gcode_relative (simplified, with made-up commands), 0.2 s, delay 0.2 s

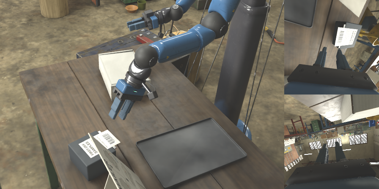R 413 -135 160, 98 -1 -19, 2 100 2, 25. L 617 415 123, 47 15 -87, 83 27 49, 34. Base. Camera 826 1276 904, -25 -75 -62, -95 30 3

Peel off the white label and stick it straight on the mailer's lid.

T2 G91 G1 X1.5 Y2.5 Z-0.5
